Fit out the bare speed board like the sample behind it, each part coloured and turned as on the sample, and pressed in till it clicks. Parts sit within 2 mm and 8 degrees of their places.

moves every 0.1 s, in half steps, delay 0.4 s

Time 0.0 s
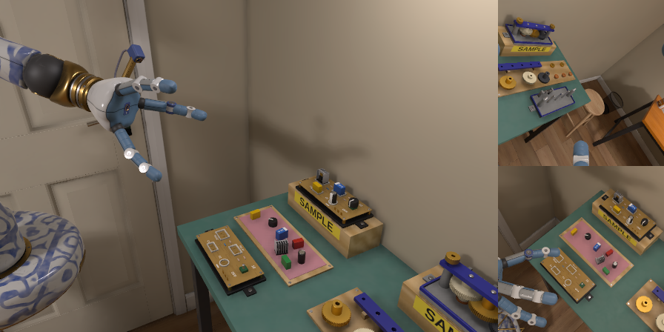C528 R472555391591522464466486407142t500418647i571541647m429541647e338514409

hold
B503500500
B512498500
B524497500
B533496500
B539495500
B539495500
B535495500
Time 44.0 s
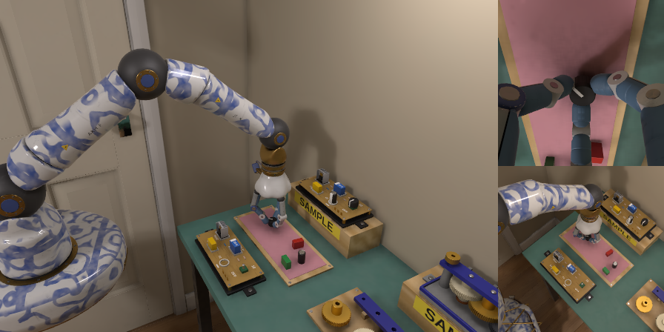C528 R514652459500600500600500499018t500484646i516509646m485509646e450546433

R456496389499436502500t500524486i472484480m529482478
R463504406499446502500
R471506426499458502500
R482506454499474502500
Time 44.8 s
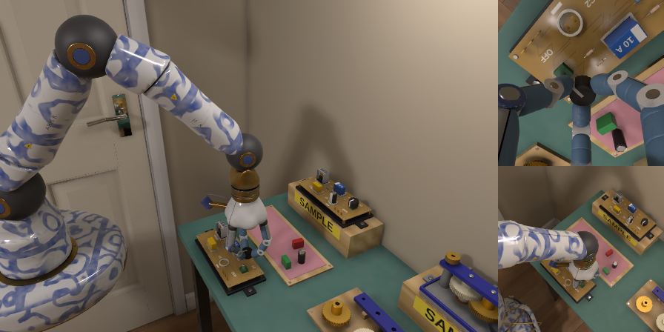C528 R497644418500600500570500572018t500485646i516509645m485509646e437528406

Rt500517491
R500502500500502500500
R498502499499504497500
R497504497499506496500
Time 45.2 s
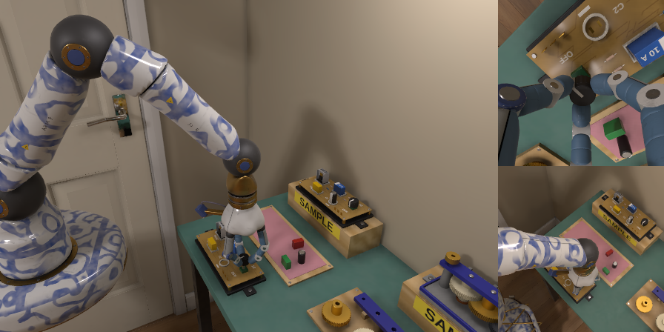C528 R497645415500600500566500576018t500484646i516509646m485509646e437528405

R497506497499506497500
R501510498
hold
hold
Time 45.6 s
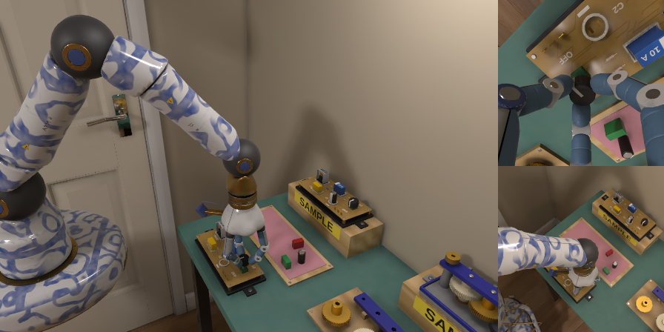C528 R496645415500600500567500575018t500484646i516509646m485509646e437528405

hold
R499506502
R499510502
R498514499
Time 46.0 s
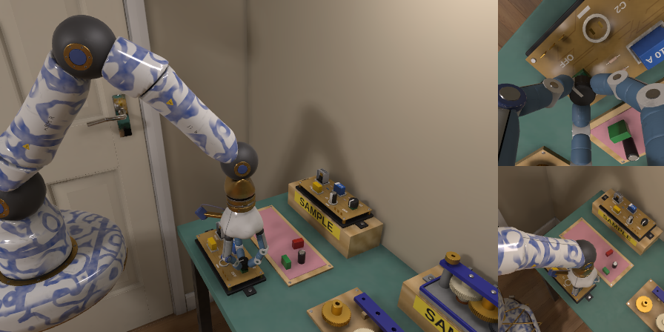C528 R496647415501600499569500573018t500484646i516509646m485509646e437528406

R498514499
R500514500
R500518500t500519489i477486484m524485484
R500522500t500522488i475485483m526484482
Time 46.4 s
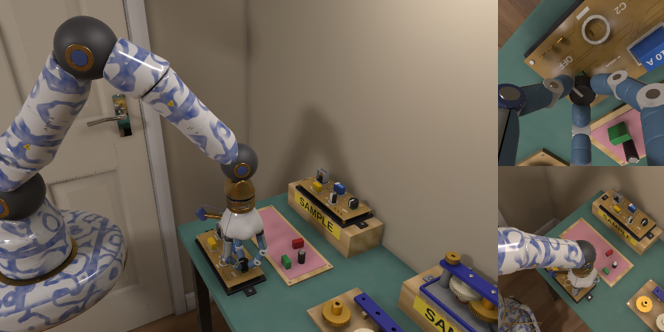C528 R496648415501600499569500573018t500484646i516509646m485509646e438528406

R500524500t500524486i472484480m530483478
R500522500
R500518500
R500510500m529483479
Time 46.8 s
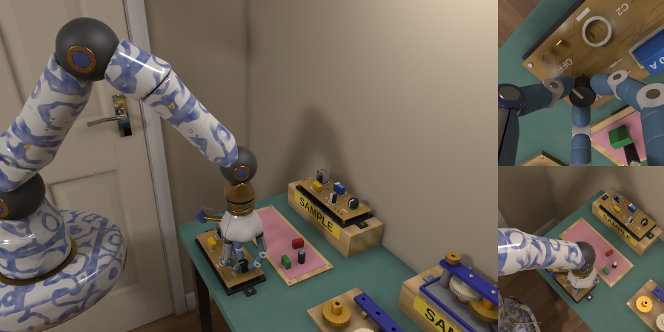C528 R496649415502600499569499573018t500484646i516509645m485509646e439529406

R500502500
R500498500
R500494500
hold
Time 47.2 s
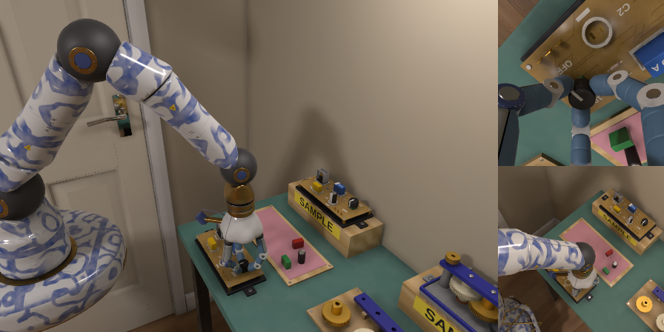C528 R496650415502600499569499573017t500484646i515509644m485508645e439530406

Rt500522488i475486484m527485481
Rt500524486i473484481m530483478
hold
Rt500519490i478488486m523487485
Rt500507497i492496496m508495496
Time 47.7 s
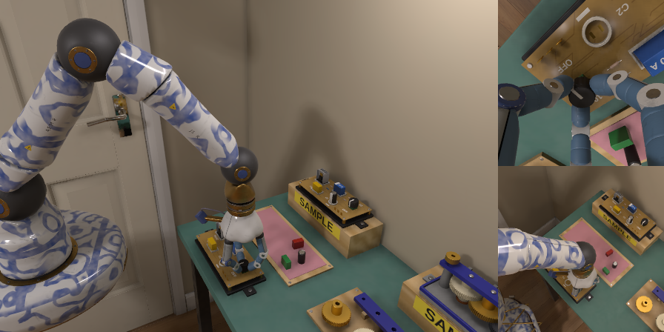C528 R496650415501600499569500573018t500484646i515509645m485508646e439529406

R500498500t500499500i500501500m499500500
Rt500499500i501501500m499501500
Rt500499500i501501500m499501500
Rt500498500i501501500m499501500
R500498500t500497499i503502499m497502499
R498486499t500497499
R502472501500502500500t500497500i502501500m498501500
R519458507500516500500i500500501
R542454513500536500500t500498501i500500502m499501501
R574466524502564501500i500500501
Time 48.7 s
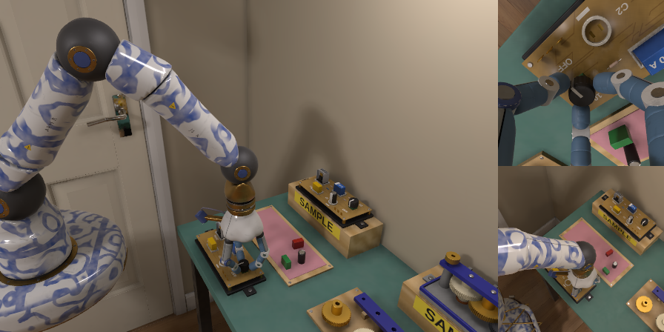C528 R496649415501600499569500573026t500479646i519511645m482511646e438529406

R599488533502586501500t500499500
R613508535502596501500i501500500
R608520536500594500500
R586520528501574498500
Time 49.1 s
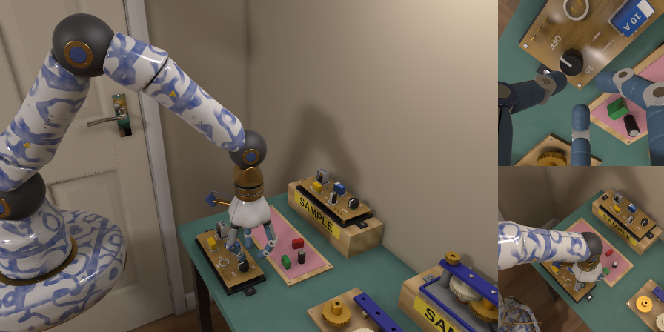C528 R502640417501600499581500559031t500477647i520512646m480512646e437528407

R558518521501550498500
R529510508501526498500
R510504501
hold
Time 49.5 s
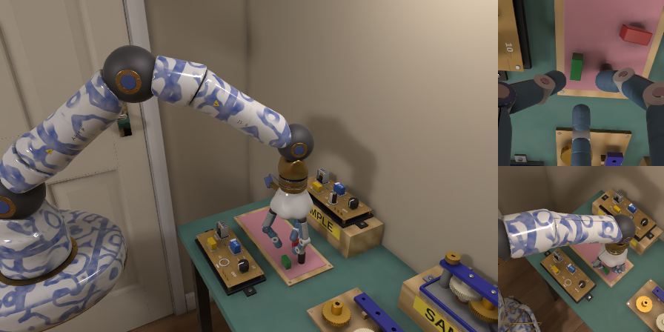C528 R525642424499600500600501495032t500476647i521512646m480512647e451541415

hold
hold
R500500500t500502500i498499500m502499500
R500502500500502500500t500504499i496498499m504497499
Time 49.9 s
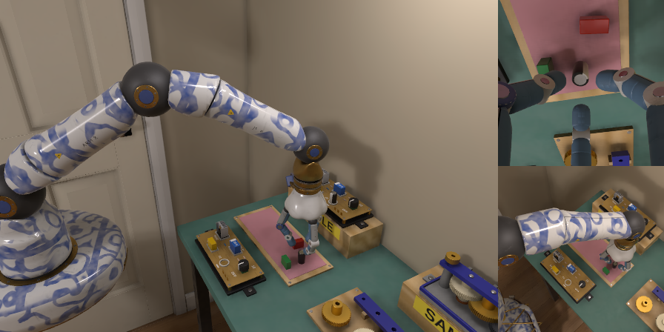C528 R530644426500600500598500479032t500476647i521512646m480512647e456549418

R500504500t500511495i486492493m514491493
Rt500502499i497499499m503498499
R500502500500502500500t500497502i503502502m497502502
R500504500
R500508500
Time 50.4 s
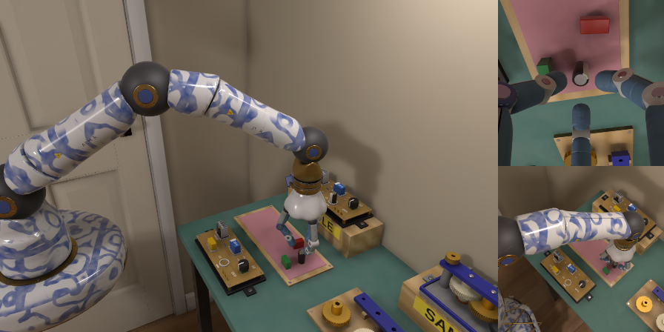C528 R530644426500600500598500479030t500477646i520511646m480512647e456549418

R498512499
R498520499
R500526500
R500526500
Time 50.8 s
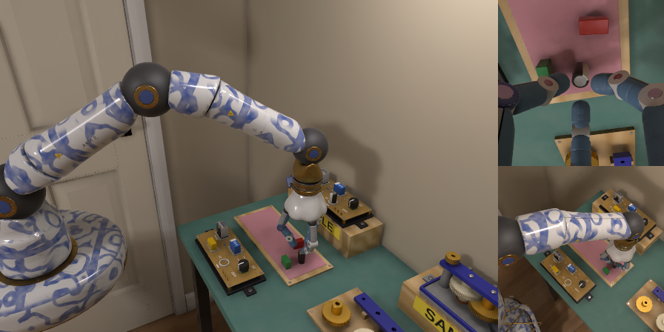C528 R530645426500600500597500477024t500479646i517510646m483510646e456549418

R500520500
R500512500
hold
hold
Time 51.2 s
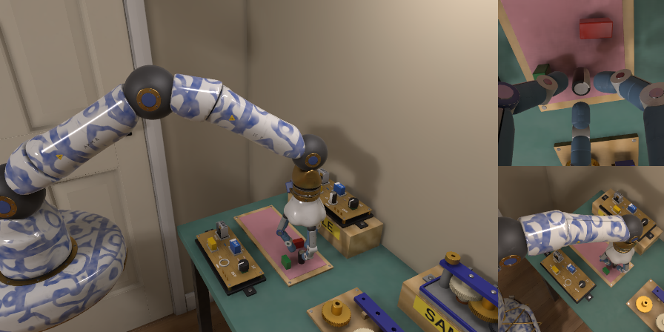C528 R530649426500600500597500477027t500478647i519511647m482510647e457551418

hold
Rt500506500i496498500m505497500
hold
Rt500506500i496497500m505497500
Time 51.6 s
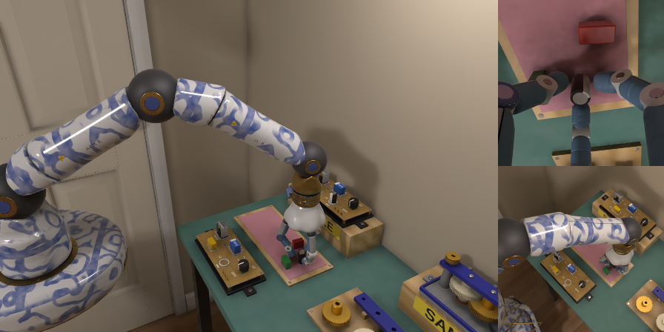C528 R530652426500600500597500477027t500478647i519511647m482510647e458552418

Rt500506500i496497500m505497500
Rt500506500i496497500m505497500
Rt500502499i498499499m503499499
Rt500511494i487493492m514492491
Rt500520488i476486483m525485482
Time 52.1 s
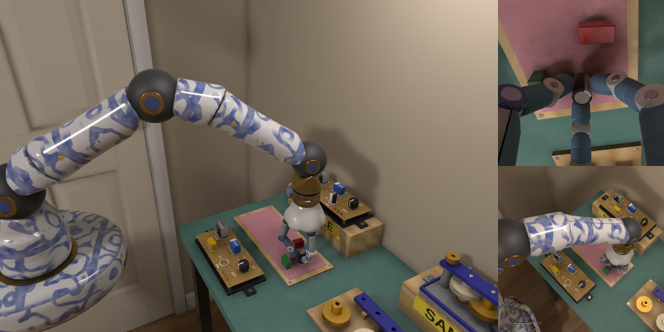C528 R530652426500600500597500477017t500484647i515509647m486508647e458552418

Rt500525483i470483476m530482474
Rt500524484m530483475
R498496499500496500500
R494488498500490500500m529483476
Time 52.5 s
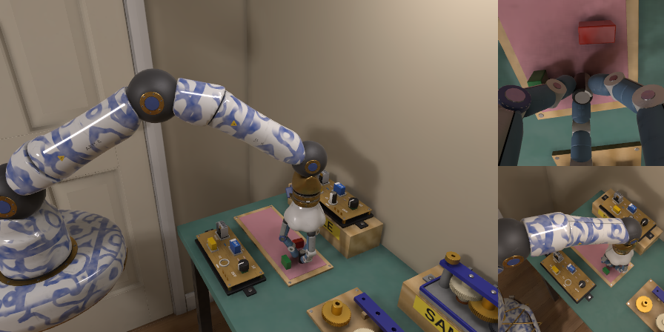C528 R530652426500600500597500477013t500487647i514508646m488507647e458552418

R486478497500478500500
R476466496500462500500
R467458497500444500500
R457458495500428500500
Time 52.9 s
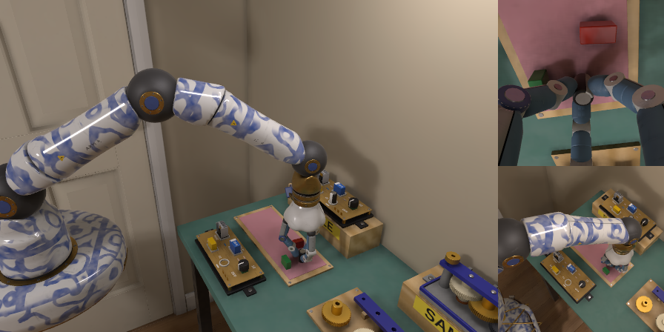C528 R530651426500600500598500479011t500488646i513508646m489507646e458552418

R449466495500416500500
R443478493499406502500
R441490492499400502500
R439496493501398503500
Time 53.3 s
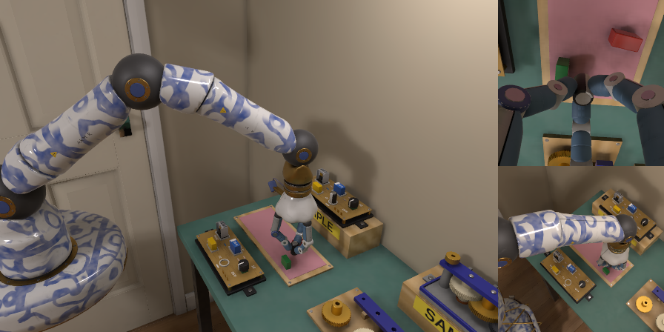C528 R524644425500600500599500512011t500488646i513508646m489507646e453545416

R439498493501398503500
R439500491499398502500
R439502493499398502500
R439502493499398502500
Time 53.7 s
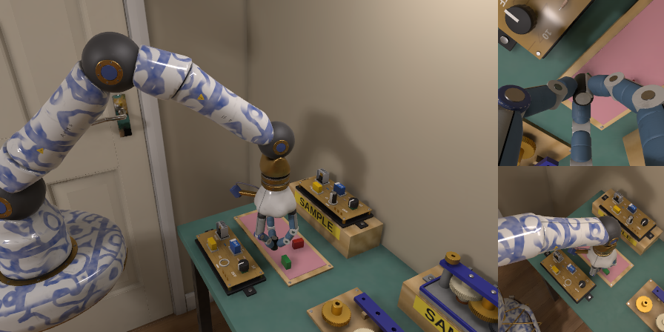C528 R512640424501600500568500573011t500488646i513508646m489507646e445535410

R443508495499402502500
R445514493499410502500
R453520494501422503500
R463522496501436503500
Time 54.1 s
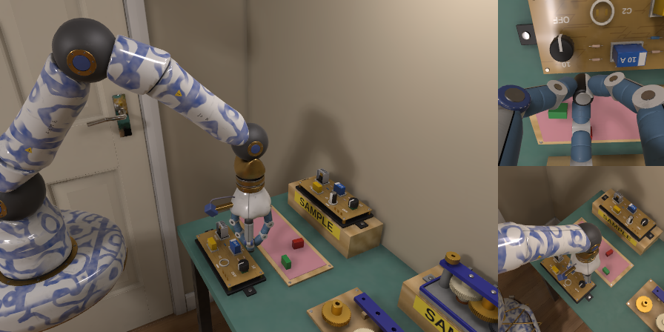C528 R499640423500600500499500600011t500488646i513508646m489507646e438529404

R473520497500452500500
R482514498500470500500
R490506499500484500500t500522486m530483476
R496502499
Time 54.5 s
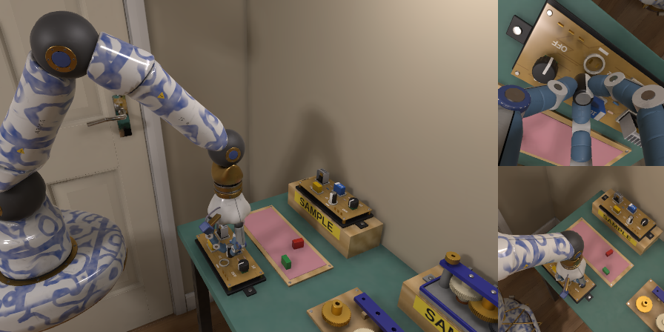C528 R488644422500600500440500580011t500488646i513508646m489507646e433526399

hold
hold
R502502501504502501500
R502504501506502502500
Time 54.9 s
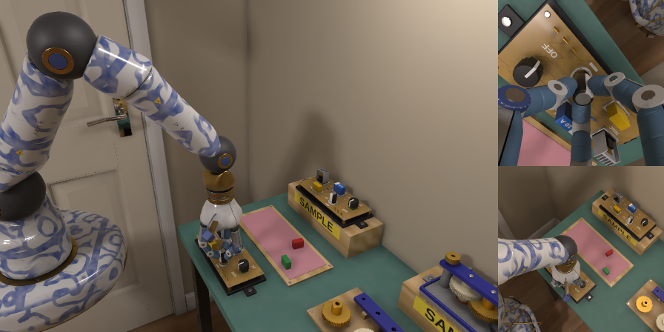C528 R485646421500600500425501566011t500488646i513508646m489507646e433526397

R503506499
R500510500
R500512500
R500514500
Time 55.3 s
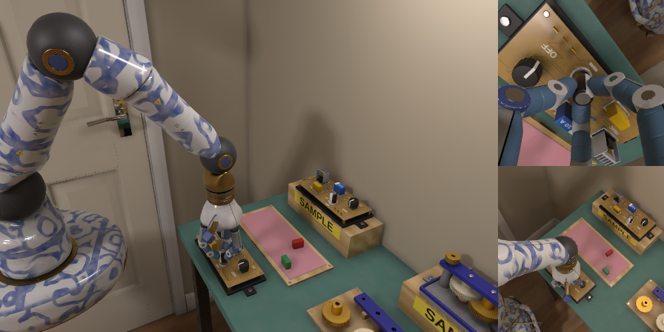C528 R485647421500600501426499567011t500488646i513508646m489507646e433526396

R500516500
R500520500
R498524499500500500500t500523486m529483477
R498528499
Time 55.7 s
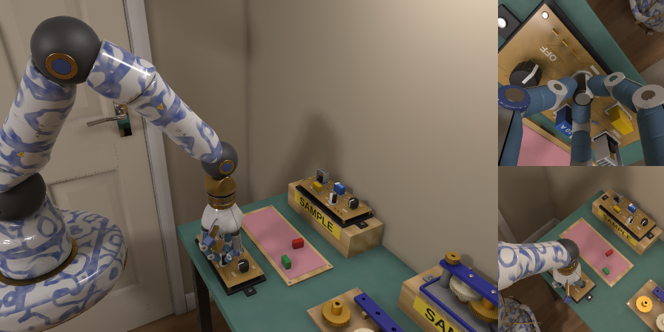C528 R485648421500600502426498567011t500488646i513508646m489507646e435527396

hold
Ri471483479
R498516499
R498508499
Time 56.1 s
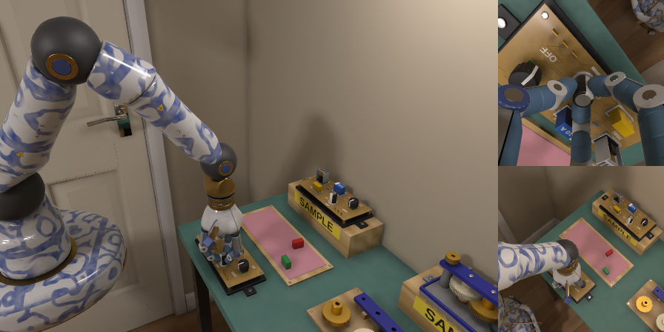C528 R485649421501600502426499567011t500488645i513508645m489507645e435527396

R498502499
R498498499
R498498499
hold
hold
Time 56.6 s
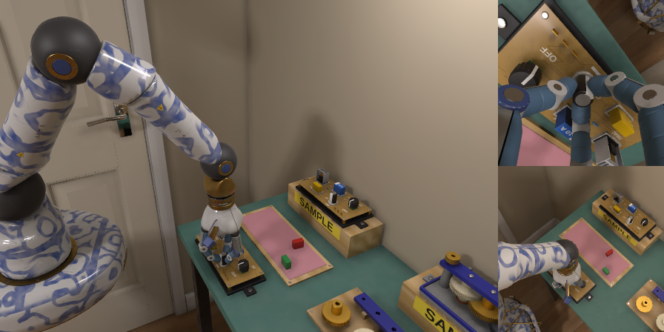C528 R485649421500600502426499567011t500488645i513507645m489506645e435527396

R500498500
R500496500
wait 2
R498498499t500513493i484491491m516491490
Rt500500499i499500500m501500500
Rt500499500i501500500m499500500
R500500500t500499500i501501500m499501500
Rt500499499i501501499m499501499
R500498500t500498499i502501499m499501499
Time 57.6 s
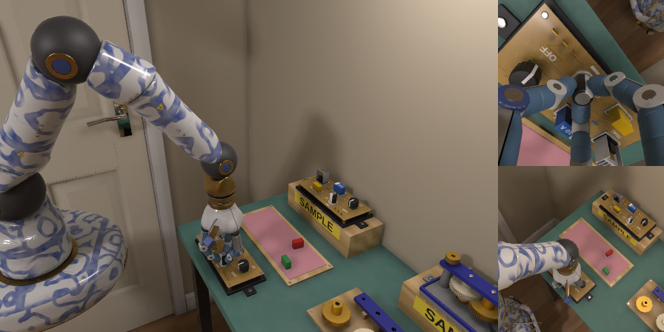C528 R485649421500600502426499567012t500487646i513508646m489507646e434527396

R502492501498500499500t500495500i504503500m495503500
R504482501496500499500t500495501i504503501
R508466501i502501501
R512450502499500496500i500500501
R512438502503500480500
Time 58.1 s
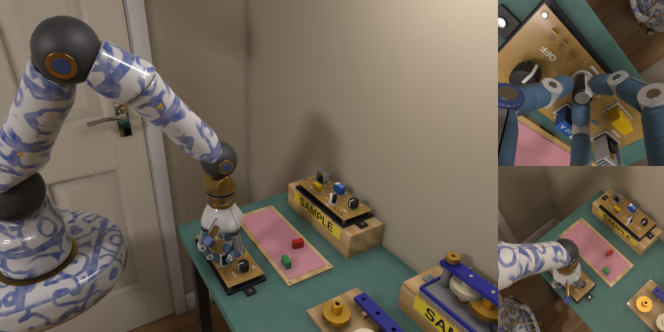C528 R485648421500600502426499567018t500483645i516509645m486508646e434527396

R512430502506500464500
R512426502508500454500
R515426501507500451500
R516426502507500450500
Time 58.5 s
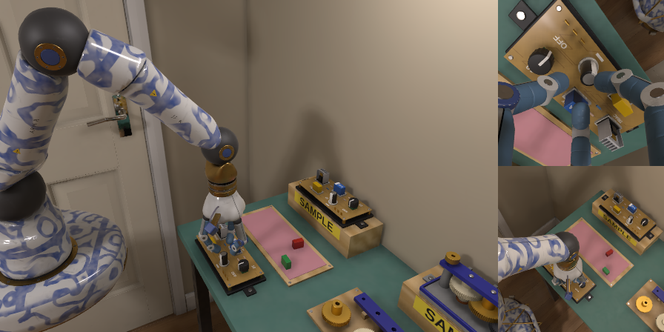C528 R487640422503600501426502567027t500479646i519511646m482510646e430524397

R514428503509500450500
R512436502508500460500
R512446502506500472500
R510462501503500484500
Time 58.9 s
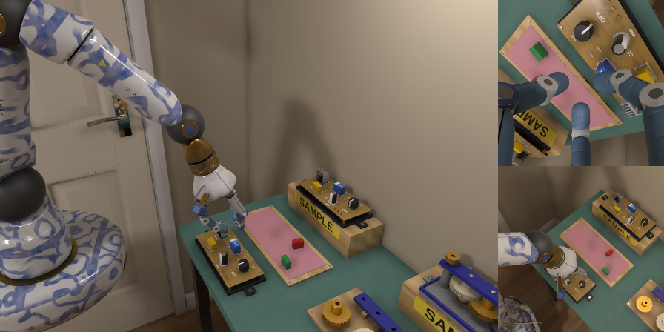C528 R491624422536593505430524568026t500479646i518511647m482511646e410514401

R506476500
R504488501501500498500
hold
hold
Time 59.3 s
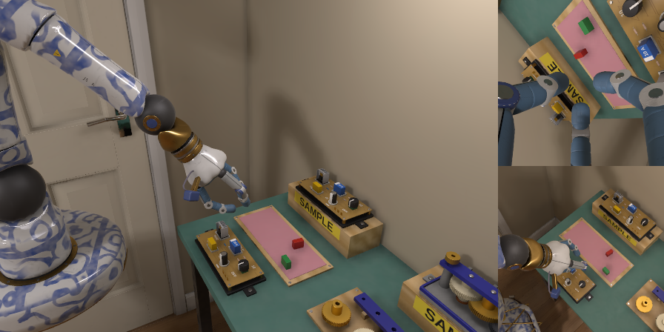C528 R494610423559580509438538569026t500479646i518511647m482511646e393511409

hold
hold
hold
hold
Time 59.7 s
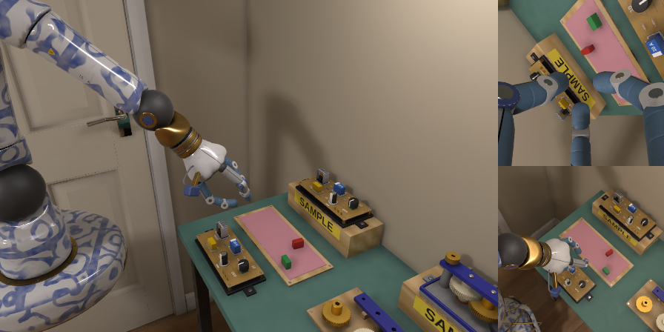C528 R495608423561579509439539569026t500479646i518511647m482511646e391511411

hold
hold
hold
hold
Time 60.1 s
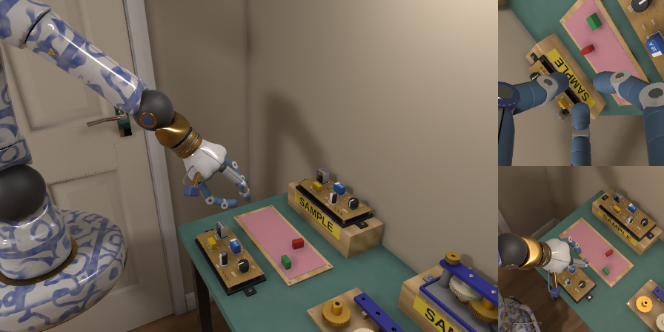C528 R495608423561579509439539569026t500479646i518511647m482511646e391511411

hold
hold
hold
hold
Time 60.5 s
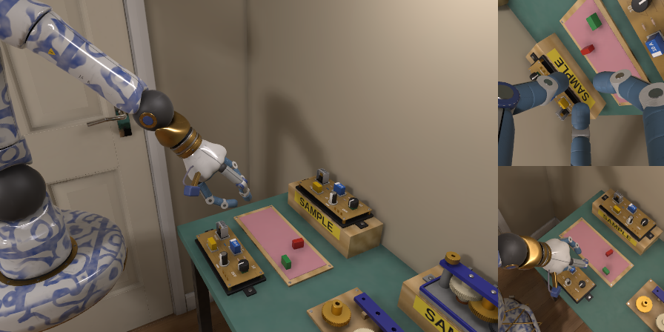C528 R495608423561579509439539569026t500479646i518511647m482511646e391511411

done
